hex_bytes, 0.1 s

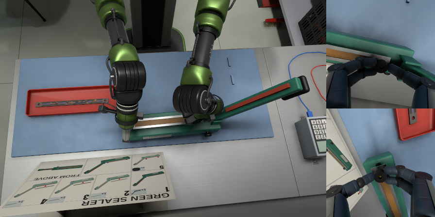R -58 806 213, 0 100 1, 11 -1 99, 18, tips 0 -20 129, 12 15 130, -12 15 130. L 176 805 237, -1 100 0, 97 1 24, 20, tips 0 22 130, 12 -16 130, -12 -14 131. Base. Camera 1756, 6 95 32, 100 -6 0

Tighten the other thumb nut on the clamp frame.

8008008008017FCA6BFBE8008008008007F27F58007F07F48058048027FA804A6FFBC8007DB7E58008187EB80081A7EA800800800
